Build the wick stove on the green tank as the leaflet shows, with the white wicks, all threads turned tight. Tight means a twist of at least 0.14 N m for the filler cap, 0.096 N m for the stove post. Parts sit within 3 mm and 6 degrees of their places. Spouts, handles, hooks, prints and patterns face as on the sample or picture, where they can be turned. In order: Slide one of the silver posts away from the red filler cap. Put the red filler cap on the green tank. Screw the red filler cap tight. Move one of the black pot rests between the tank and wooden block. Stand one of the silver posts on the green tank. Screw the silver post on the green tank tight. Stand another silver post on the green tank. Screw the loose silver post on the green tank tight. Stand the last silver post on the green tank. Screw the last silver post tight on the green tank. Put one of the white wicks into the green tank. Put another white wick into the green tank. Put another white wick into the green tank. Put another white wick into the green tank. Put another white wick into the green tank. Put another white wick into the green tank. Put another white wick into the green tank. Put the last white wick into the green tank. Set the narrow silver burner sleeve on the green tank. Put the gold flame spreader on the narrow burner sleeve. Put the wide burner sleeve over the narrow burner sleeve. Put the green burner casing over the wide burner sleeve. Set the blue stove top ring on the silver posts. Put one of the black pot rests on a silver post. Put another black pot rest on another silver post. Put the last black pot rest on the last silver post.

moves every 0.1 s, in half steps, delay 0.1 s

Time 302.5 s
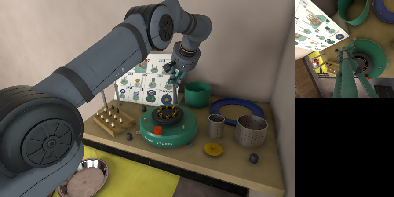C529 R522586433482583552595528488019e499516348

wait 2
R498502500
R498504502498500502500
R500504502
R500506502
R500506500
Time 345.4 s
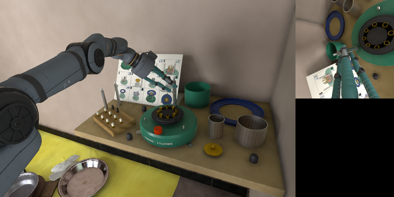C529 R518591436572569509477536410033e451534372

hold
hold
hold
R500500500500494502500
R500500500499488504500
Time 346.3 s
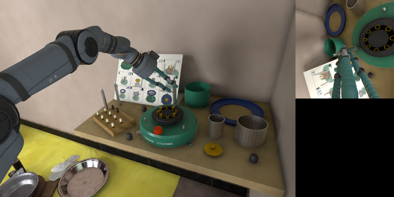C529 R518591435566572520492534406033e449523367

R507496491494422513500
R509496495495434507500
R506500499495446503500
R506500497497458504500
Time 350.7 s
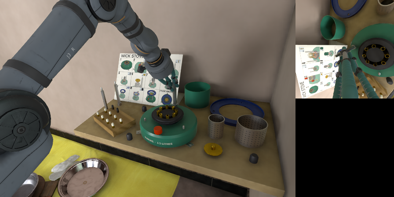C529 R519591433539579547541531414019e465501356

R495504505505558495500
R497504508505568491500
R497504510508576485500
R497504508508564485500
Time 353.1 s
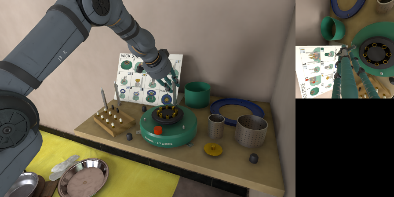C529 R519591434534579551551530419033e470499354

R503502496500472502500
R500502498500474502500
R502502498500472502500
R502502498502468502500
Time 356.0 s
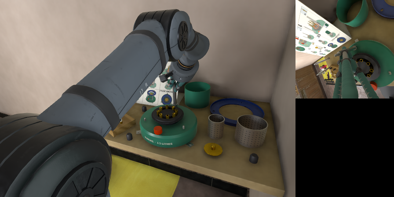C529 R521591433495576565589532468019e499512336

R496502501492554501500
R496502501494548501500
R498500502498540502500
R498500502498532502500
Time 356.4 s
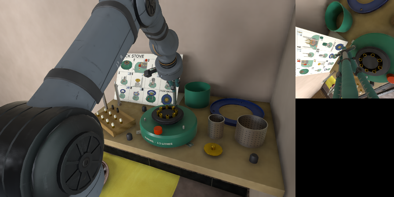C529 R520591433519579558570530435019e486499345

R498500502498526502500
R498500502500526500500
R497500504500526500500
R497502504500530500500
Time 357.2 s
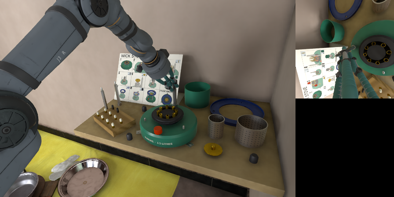C529 R519591434543579544534531411019e462503357

R497504510508576487500
R497504510508568485500
R499504508506550487500
R499502506505528493500
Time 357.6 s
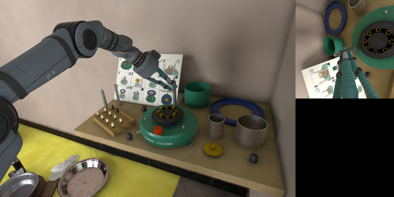C529 R518591435567572518489534406019e450523368

R499502504505514497514
R500502502502506498500
hold
hold
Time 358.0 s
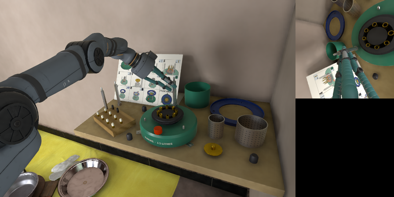C529 R518591436572568510477537410030e451533372

hold
hold
R500500500500496502500
R500500500499492504500
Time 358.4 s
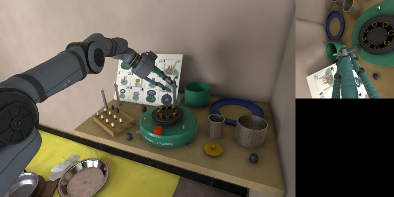C529 R518591436572569510478537410033e450532371

R500498498499480506500
R501498496497466510500
R501498494494446513500
R503498492492428515500
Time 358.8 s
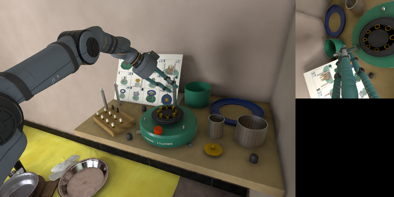C529 R518591435565573522494534406033e450518364

R505498491494426513500
R507496495495434509500
R506498499495442505500
R506500499497452504500
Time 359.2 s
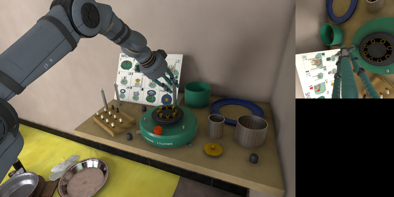C529 R518591434544579544534530411033e460505357

R506500497500464502500
R503500496500472502500
R498502498500476502500
R498502500500480502500
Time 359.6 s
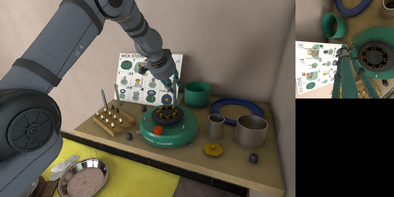C529 R520591433529579553558530424033e478497351

R500502500500484502500
R498500500500488502500
R498500500500492502478
hold
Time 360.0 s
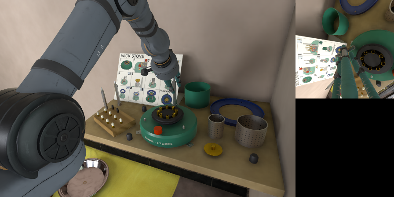C529 R520591433523580556565530430033e483498348

R498502502500498500500
hold
R500500500
hold
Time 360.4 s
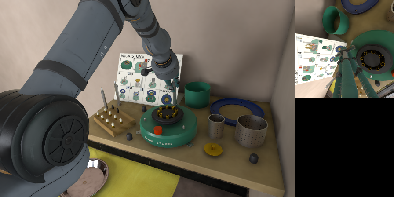C529 R520591433522580556566530431020e484498347

hold
hold
hold
R500500500500502500500
R500500500500506500500
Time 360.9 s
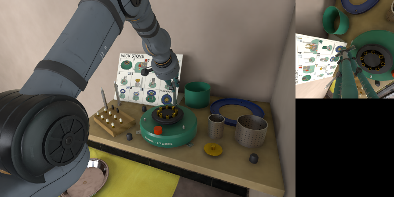C529 R520591433522580556566530431019e484498347

R500500500500512500500
R498500502500516500500
R498500502500518500500
R498500502500520500500
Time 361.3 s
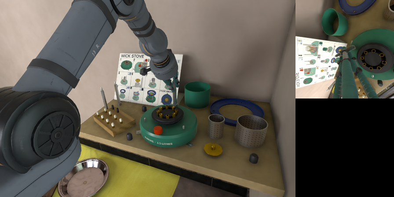C529 R520591433526580554561530427019e479497350

R498500502502524500500
R495500503502532500500
R495500503502540500500
R495502503502544498500
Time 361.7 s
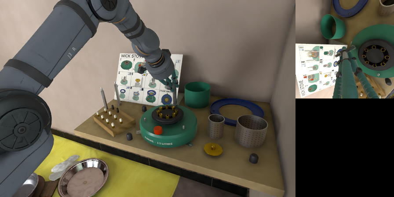C529 R519591433537580548544530416019e464502356

R495502503505540497500
R497500504505530497500
R498500502502516498500
R498500502500506498500
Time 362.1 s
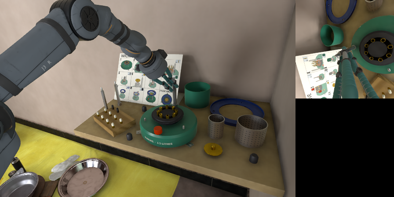C529 R519591434548578540524532408020e456508358

hold
hold
hold
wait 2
R498500500498502500513
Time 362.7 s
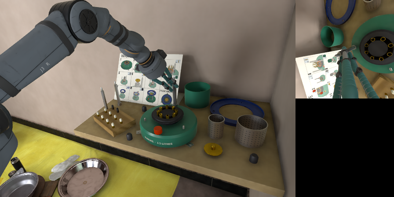C529 R519591434550577539522532408020e456509358

hold
hold
hold
R500498500
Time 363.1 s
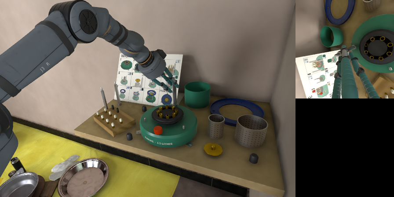C529 R518591434550578538522532408033e455509358

R491496493
R480494485
R471490478
R467486475
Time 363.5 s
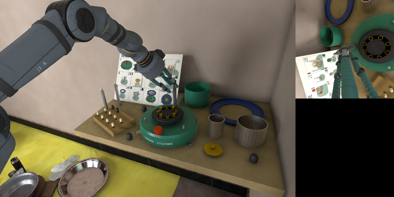C529 R515590432550578538522532408033e452507356

R473490478
R482494483
R491498491
hold
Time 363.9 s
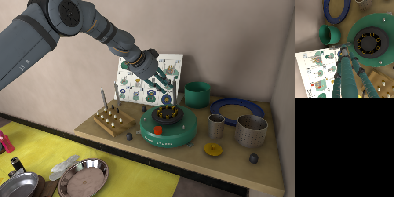C529 R510588428550578539522532408033e448504353

hold
hold
hold
B500502500
B500511500
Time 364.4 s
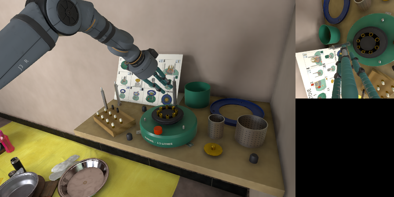C529 R510588428550578538522531408033e448504353

B500525500
B500540500
B500550500
B500554499
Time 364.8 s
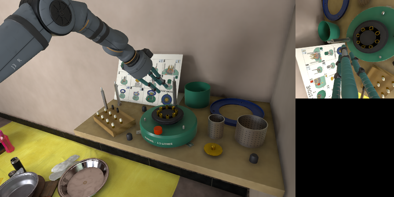C529 R502588431550578538522532408033e439503358

B499550499
B499541500
B500526500
B500510500
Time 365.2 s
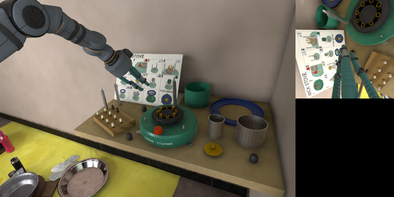C529 R482588441550578538522531408033e420504367

hold
hold
hold
hold
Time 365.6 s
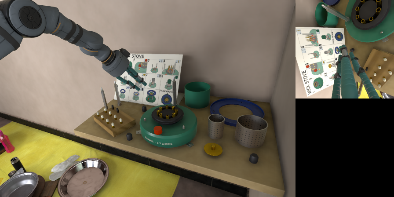C529 R481588442550578538521532408033e418504368

hold
hold
R498500502
R484502512498496502500
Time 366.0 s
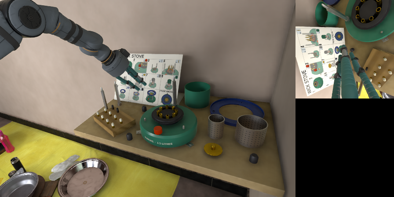C529 R480588442550578538522531408033e418504368

R466504526496492501500
R446510541494488503500
R426514552489482505500
R416520555487476504500
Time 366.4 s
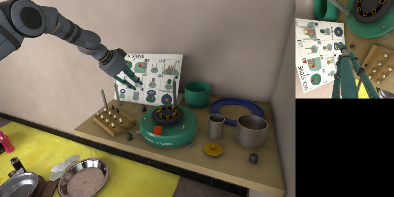C529 R474589447547580538526529408033e416504371

R412528553489474507500
R411534548491472507500
R411536546495468507500
R413538545497468508500
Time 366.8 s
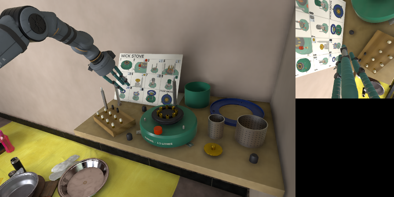C529 R455595459536585539542522412033e412508378

R422536540499470508500
R439528530501476506500
R461520519501482504500
R481510509
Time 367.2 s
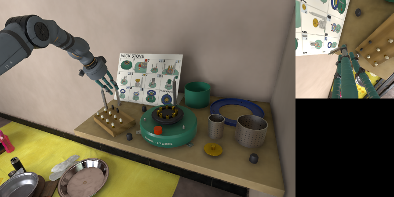C529 R438603467523587544559523423033e410514382

R494504503502496502500
hold
hold
hold
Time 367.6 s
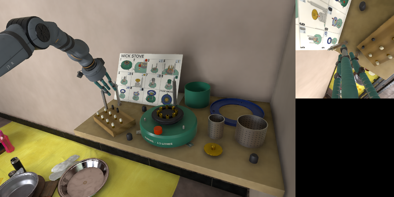C529 R436603468521587545562524425033e410514382

hold
hold
R505502511
R509506521
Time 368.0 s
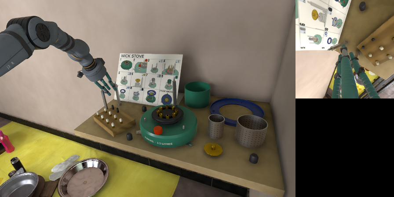C529 R436604469521587545561524425033e411515383

R511508526
R509508523
R507506521
R507504519
